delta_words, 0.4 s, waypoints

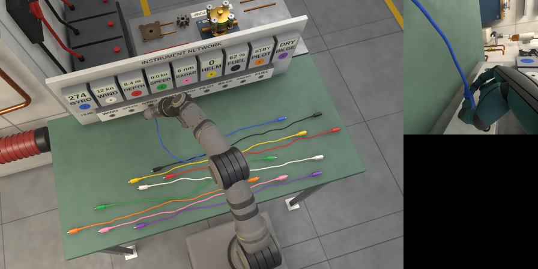R -194 1112 529, -18 83 53, -94 0 -33, 4, tips 15 27 90, 16 48 92, 5 38 53. Base. Camera 1181, -1 93 37, 100 1 0

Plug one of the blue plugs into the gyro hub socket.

R left 2 away 7 tipaway 0 close 4t502509497i501490494m500500500 B500500500
